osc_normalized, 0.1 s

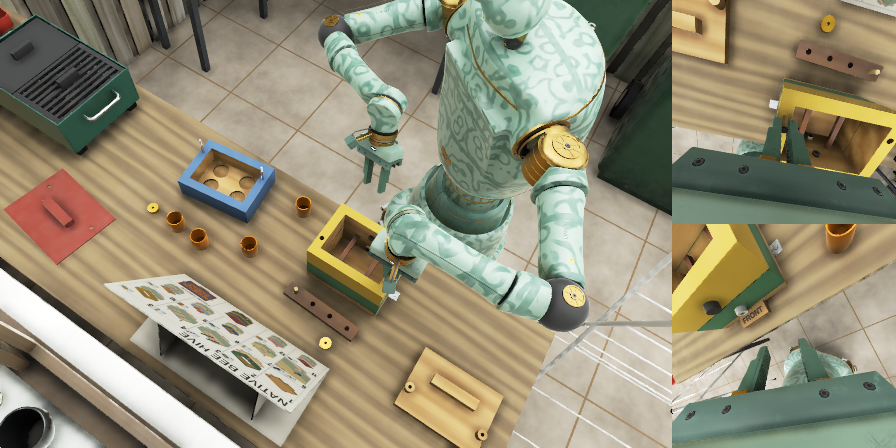R 391 56 104, 15 39 -91, 40 -86 -31, 41. L 454 320 170, -1 0 -100, 64 -77 -1, 8. Base. Camera 754 658 1175, -19 -43 -88, -95 30 7

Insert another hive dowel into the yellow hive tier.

[0.000, 0.000, 0.000, 0.000, 0.000, 0.000, 0.26, -0.001, 0.004, -0.025, 0.000, 0.000, 0.000, 1.00, 0.000, 0.000, 0.000]
